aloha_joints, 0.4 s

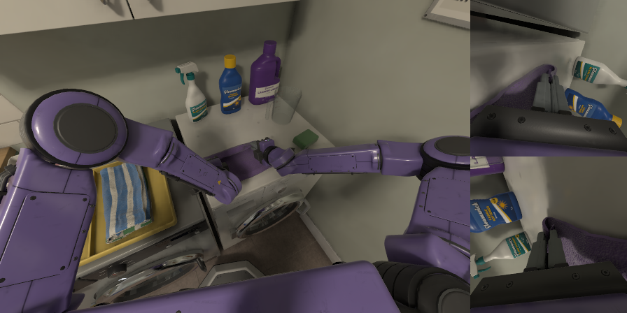R joints 101 54 54 119 -160 -48 21, 585 -158 29, 83 26 -50, -48 -14 -87, 8. L joints 125 -12 40 110 -96 -84 82, 523 37 29, 83 25 -50, 48 14 86, 4. Torso joints 706. Base. Head -8 52. Camera 125 -11 565, 61 -9 -79, -14 -99 0
[2.176, -0.202, 0.690, 1.924, -1.683, -1.464, 1.429, 0.05, 1.761, 0.942, 0.937, 2.073, -2.788, -0.840, 0.366, 0.08, 0.706, 0.000, 0.000, 0.000, -0.140, 0.909]

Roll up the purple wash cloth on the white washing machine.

[2.157, -0.199, 0.718, 1.946, -1.663, -1.528, 1.465, 0.03, 1.758, 0.981, 0.927, 2.119, -2.809, -0.860, 0.371, 0.09, 0.706, 0.000, 0.000, 0.000, -0.138, 0.909]
